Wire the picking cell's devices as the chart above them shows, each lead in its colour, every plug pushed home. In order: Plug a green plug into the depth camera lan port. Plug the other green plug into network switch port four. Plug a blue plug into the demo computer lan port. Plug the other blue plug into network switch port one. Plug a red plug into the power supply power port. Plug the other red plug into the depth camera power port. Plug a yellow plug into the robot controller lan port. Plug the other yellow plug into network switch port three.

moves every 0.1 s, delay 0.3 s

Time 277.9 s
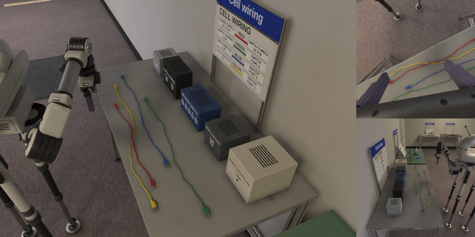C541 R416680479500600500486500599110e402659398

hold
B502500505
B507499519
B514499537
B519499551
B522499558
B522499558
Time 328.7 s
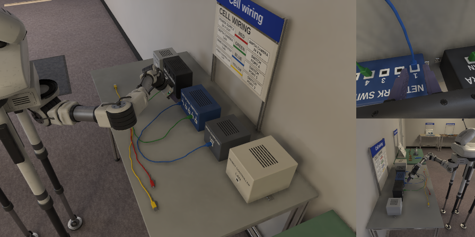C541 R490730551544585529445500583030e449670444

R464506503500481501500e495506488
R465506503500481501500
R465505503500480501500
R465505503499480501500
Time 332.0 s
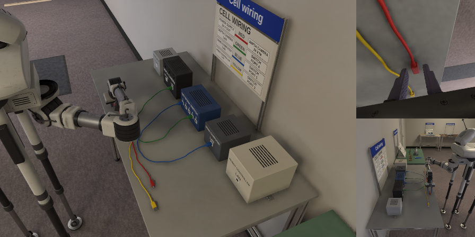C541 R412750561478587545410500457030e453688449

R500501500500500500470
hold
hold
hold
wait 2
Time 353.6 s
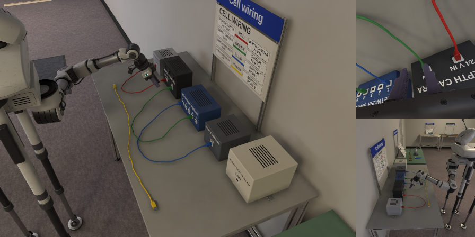C541 R471728574549587504493499600030e358707566

R501504442499514500500
R500504441499514500500
R500504442500513500500
R500504442500512500500e519501500
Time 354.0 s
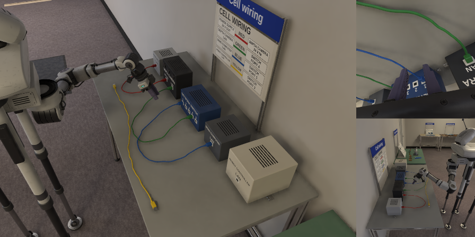C541 R472730548549587494512499599030e360710566

R500504442499513500500e521499500
R500504442499513500500
R500504443500513500500
R500503443500513500500
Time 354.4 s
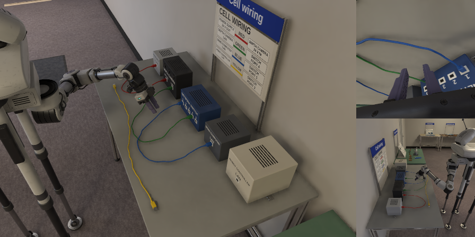C541 R472732522547587485531499595030e368711566

R500503442499513500500e536498495
R500504442499513500500e538496493
R499504443500513500500
R500504443500512500500
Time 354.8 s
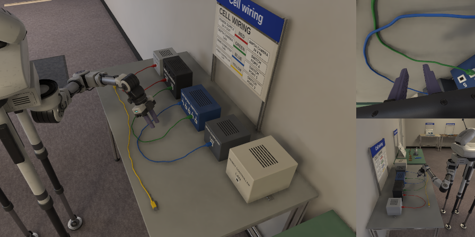C541 R473734494543587475552500586030e383711564

R500504443500512500500
R500504442499513500500e545497481
R500503443499513500500
R500503444500512500500
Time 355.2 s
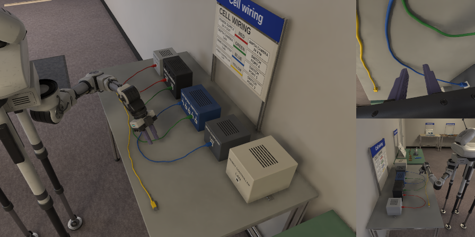C541 R473735472538587468565500576030e402711559

R500503443500512499500
R500504443499513499500e541498466
R500504444499513500500e539496463
R500503447500512500500
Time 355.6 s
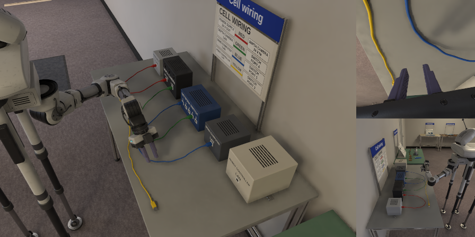C541 R473737444530587461580500560030e422709547

R499503453500510500500
R500502462499508500500
R500501475499505500500
R500501490
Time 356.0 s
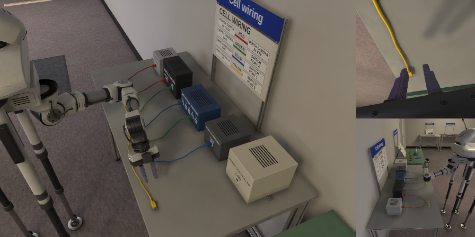C541 R473739420522587456589500545030e438708531

R500500498500501499500
hold
hold
R502504496500498500500
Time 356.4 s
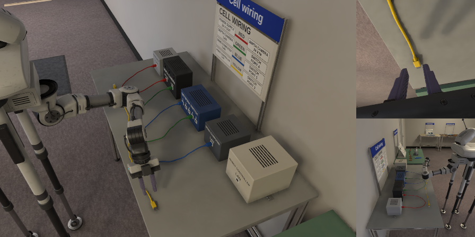C541 R474739414520587454591500540030e442709526

R505509491500497500500
R505512488500497500500e506501489
R505513489500497500500
R504513491
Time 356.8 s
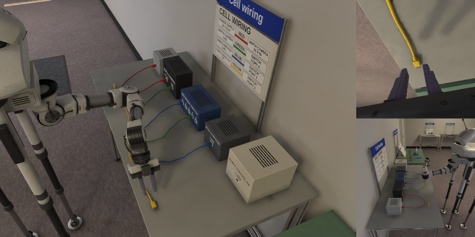C541 R474740413521587455591500542030e443709524

R503512494500498500500
R502511497
R501509498
R500507499
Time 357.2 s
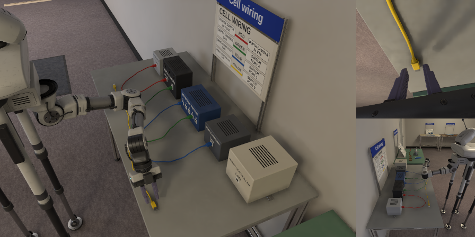C541 R476746408523587456589500545030e444711520

R500504500
R500502500
hold
hold
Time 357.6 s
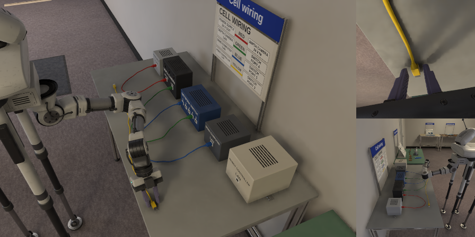C541 R477749407523587456589500546030e444713520

R500500500500500500470
hold
hold
hold
hold
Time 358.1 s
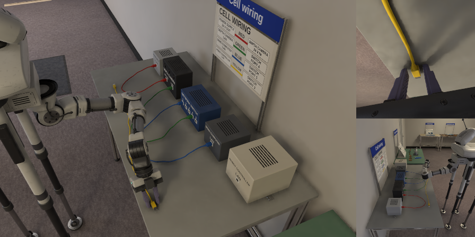C541 R477750407523587456589500546030e444713520

hold
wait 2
R500486500500497500500
R502473500500493500500
R508467502500489500500e507480496
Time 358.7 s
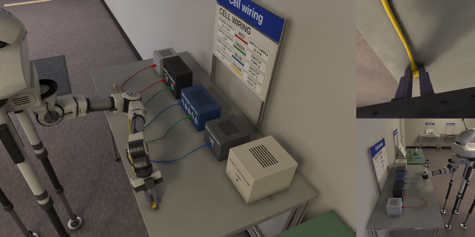C541 R477750407523587456589500546014e444713520

R516469504500485500500e507479496
R524480506500482500500e506485495
R529493507500481500500e505492493
R532499508500481500500e504496493
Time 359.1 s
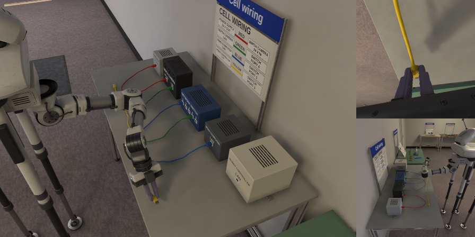C541 R480737409530587460580500559014e447706518

R532500508500481499500e505495490
R532499508500481499500e505496490
R532499508500481500500e506495487
R532500508500481500500e506495487
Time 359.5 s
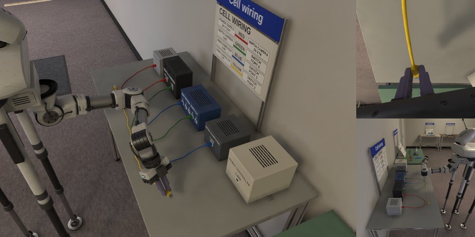C541 R495735412541587471557500582014e449703515

R532500508500480499500e506495486
R531499508500481499500e506495485
R531500508501481500500e506493484
R532500508500481500500
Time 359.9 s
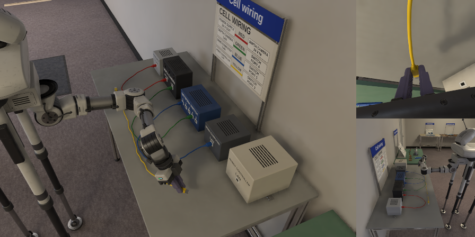C541 R508735416547587483534500594014e451701509

R532499508500481499500
R532499508500481499500
R531499508500481500500
R532500508500481500500
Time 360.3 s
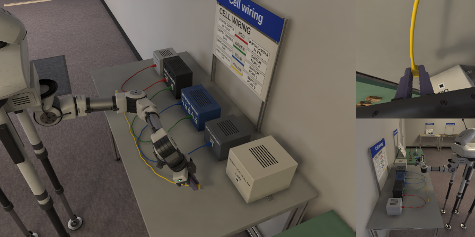C541 R522735419550587497506500600014e454699501

R532501508501482499500e505492472
R532506509501483499500e503495473
R530511510500485499500e502499475
R524513509500489499500e501502480
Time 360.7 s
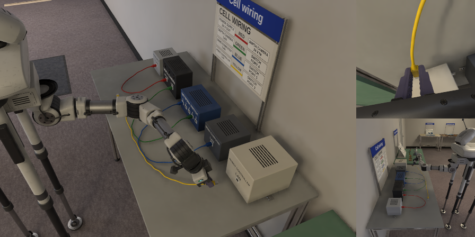C541 R538735424548587513474500597014e457696490

R517511507500493499500e501502485
R509507504
hold
R500501500
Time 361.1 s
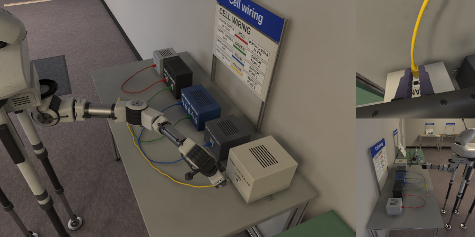C541 R546740427546587520460500592014e458697480

hold
hold
hold
hold
hold
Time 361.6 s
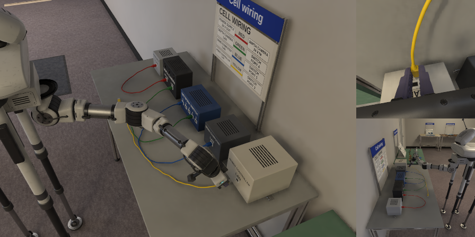C541 R547741427546586520460500592014e458697480

R506496496501500499500
R512494494501500498500
R512495496
R509498501
R507499503
R506500503
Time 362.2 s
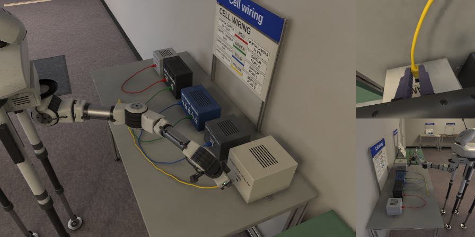C541 R551739426547585521460500592014e458695475

R507500503
R508500503
R510499504
R510499504
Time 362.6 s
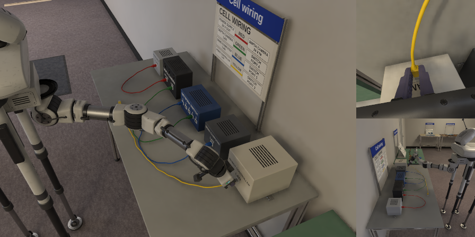C541 R554739427547586521460500592014e458695473

R509500504
hold
hold
hold
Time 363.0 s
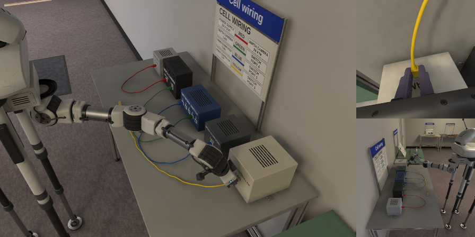C541 R556739428546586520460500592014e457695471

R502500501
R500500500
hold
hold
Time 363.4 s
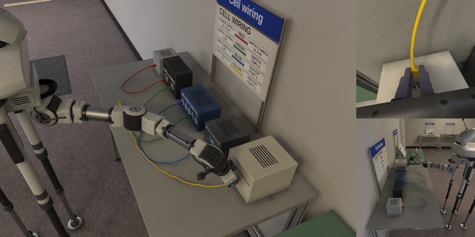C541 R556739428547586521460500592014e457695471

R500499500500500499516
hold
hold
hold
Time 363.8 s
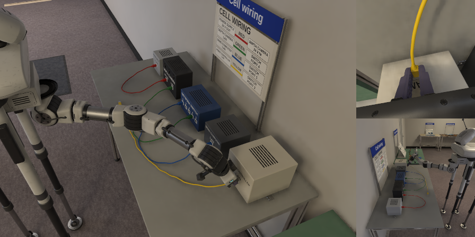C541 R556739428548585520460500592014e458695472

R499499500500499500500
R493490498500497500500
R485479497500494500500
R474474504500490501500e501487515
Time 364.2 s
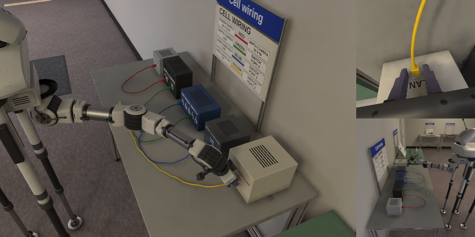C541 R556739428548585521459500591030e457695472

R466476514500488501500
R462487528500487501500
R461498537500487501500
R461504541500488501500e494507548
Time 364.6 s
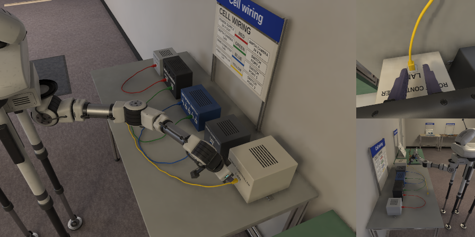C541 R543728431544585528446501584030e458691479

R461504542500488501500e492500546
R461503542500488501500e490488545
R462504542500488501500
R461505542500487501500
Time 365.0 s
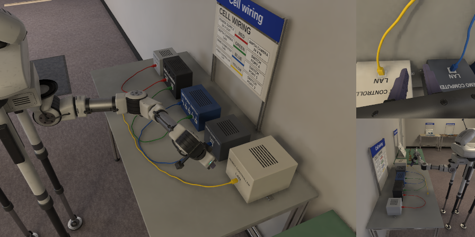C541 R526729449539585535432501573030e455693500

R461505541500487501500
R461504542500488501500
R461504542500488501500
R461504542500487502500e473438539
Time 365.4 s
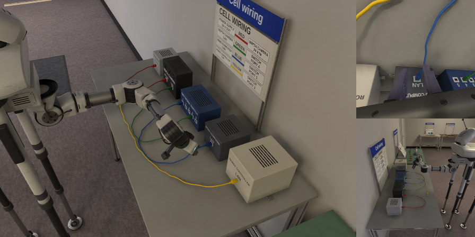C541 R511730464533585540421501561030e448694518

R461504542500487502500e465382531
R459503545500487501500e463421527
R457505545499486501500e464475530
R461503543499487501500e465495534
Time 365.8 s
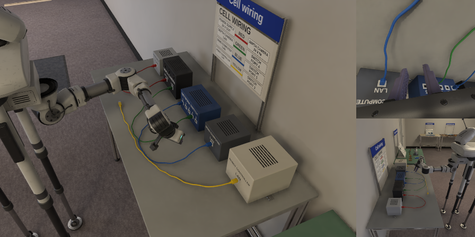C541 R495732481525585546412501548030e437673533

R461503541499488501500e465499531
R461503541499488501500e462498529
R461504541500488501500e460498527
R462504541500488501500e458499525
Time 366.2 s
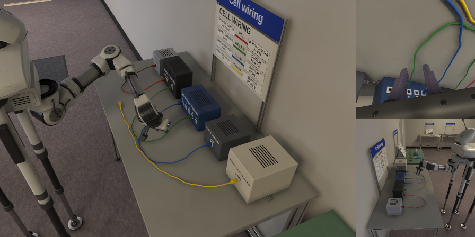C541 R476734499516586549405501530030e421666546

R462503541500488501500e455499523
R462503540500488500500e452499521
R462503540500488500500e450499518
R462503540500488501500e448499515
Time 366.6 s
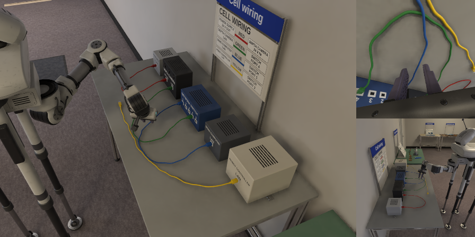C541 R459735517506586550401500512030e402666558

R462504540500488501500e446499512
R462504541500489500500e445500507
R462503540500489500500e445499503
R464503538500489500500e448500500
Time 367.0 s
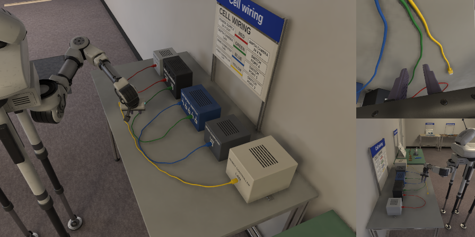C541 R440737537496586550400500492030e379665564

R466503536500489501500e453500497
R472503530500491501500e462500496
R479502523500494500500e472500495
R488501512500497500500
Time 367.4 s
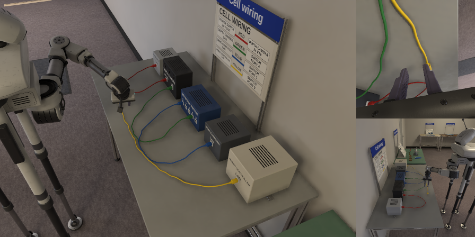C541 R426738551489587549402500478030e356665564

hold
R500500500
hold
R500501501
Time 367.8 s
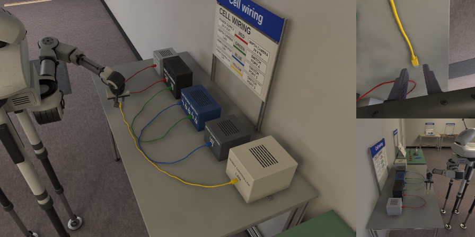C541 R420739557486587548404500472030e347665562

R499506506500499500500
R498512511
R498516513
R498517511
R499515507
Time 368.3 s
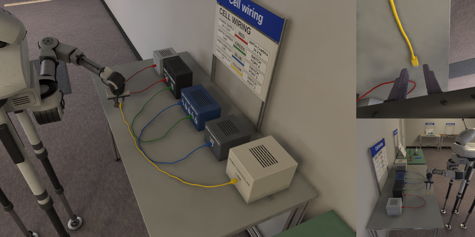C541 R420741559486587548404500472030e347667563

R500513504
R500510501
R500506500e503500500
R500503500
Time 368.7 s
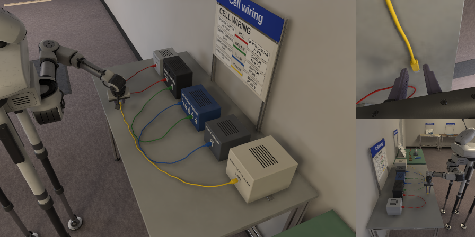C541 R419748563486587547404500472030e346671564

hold
hold
R500500500501500500470
hold
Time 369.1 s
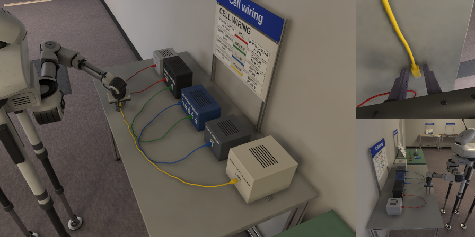C541 R419750563486587548404500472030e347671564

R500500500500500500500
hold
hold
hold
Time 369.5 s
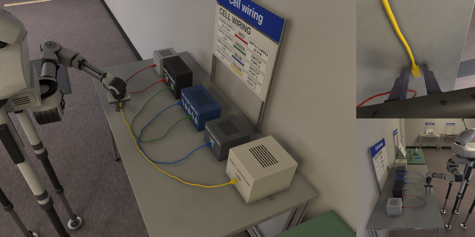C541 R419750563486587548404500472014e347671564

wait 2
R500487500500502500500
R501474499500506500500
R508468496500511500500
R518469492500515500500e502481495
